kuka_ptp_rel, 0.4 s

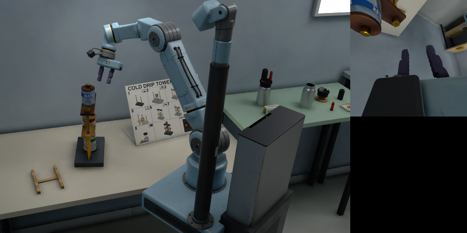R joints 8 36 1 75 -3 99 30, 616 16 419, -13 48 -87, -96 -27 0, 34. Torso joints 567. Base. Camera -627 1089 1159, 54 -69 -49, -76 -64 6

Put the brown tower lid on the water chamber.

PTP_REL {A1 0.17, A2 -1.57, A3 -0.10, A4 2.54, A5 0.52, A6 -1.00, A7 -0.22}
